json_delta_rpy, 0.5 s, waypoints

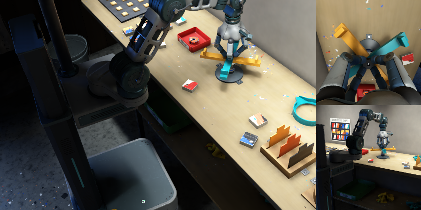R 573 -82 933, 0 0 -100, -83 56 0, 24, tips 0 -21 156, 21 0 156, 0 22 157, -21 0 157. Base. Camera -104 -1188 1961, 21 67 -71, 92 -38 -9

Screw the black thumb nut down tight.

{"arm": {"position": {"x": 0.0, "y": 0.0, "z": 0.9}, "rotation": {"roll": 0.0, "pitch": 0.1, "yaw": -67.2}, "grip": 0.06, "thumb": {"thumb_x": 0.0, "thumb_y": 22.4, "thumb_z": -12.2}, "index": {"index_x": -32.9, "index_y": 0.0, "index_z": -22.0}, "middle": {"middle_x": 0.0, "middle_y": -35.3, "middle_z": -23.4}, "ring": {"ring_x": 34.4, "ring_y": 0.0, "ring_z": -22.4}}}
